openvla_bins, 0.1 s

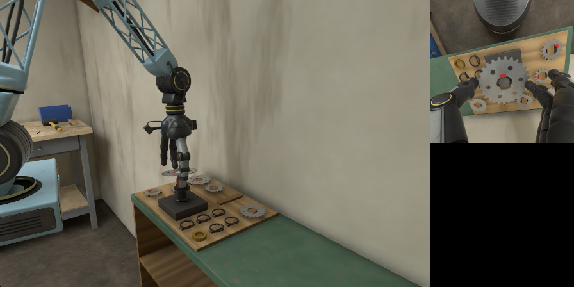R -117 79 975, 4 98 21, -36 -19 91, 97, tips 0 -62 176, 30 100 173, 0 59 178, -30 110 169. Camera 505, -2 -96 -28

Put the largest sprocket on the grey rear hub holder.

129 130 130 128 124 127 138 128 128 128 128 128 128 128 128 128 128 128 128
